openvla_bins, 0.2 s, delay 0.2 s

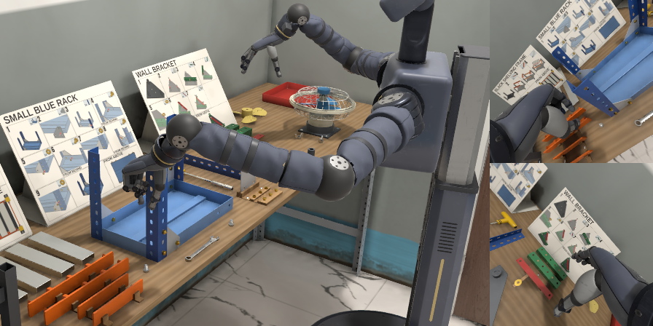R 54 -300 2180, -5 92 39, -97 -13 18, 96, tips 15 -12 123, 21 106 124, 4 106 125, -13 107 122, -28 104 102. L -216 84 1453, -11 93 36, 81 29 -51, 7, tips 15 -31 124, 16 -62 125, 6 -44 74, -10 -40 66, -22 -39 60. Base. Camera 1638, 5 -92 -39

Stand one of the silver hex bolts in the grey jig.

128 128 128 128 128 128 255 128 128 128 128 128 128 128 128 128 128 128 128 128 128 128 126 155 139 126 134 131 22 128 128 128 128 128 128 128 128 128 128 128 128 128 128 128 128 128 128
